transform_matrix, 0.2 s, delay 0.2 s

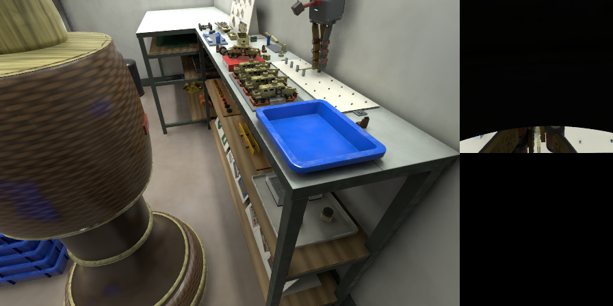R 740 145 821, 14 1 -99, -1 -100 -1, 2. Base. Camera 303 -500 1052, 16 77 -62, 97 -23 -4
matrix: 0.990 -0.008 0.143 0.740 -0.008 -1.000 0.005 0.145 0.143 -0.007 -0.990 0.821; gripper: 0.002
base: 0.000 0.000 0.000

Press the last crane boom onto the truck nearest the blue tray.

matrix: 0.990 -0.007 0.144 0.740 -0.008 -1.000 0.006 0.144 0.144 -0.007 -0.990 0.840; gripper: 0.000
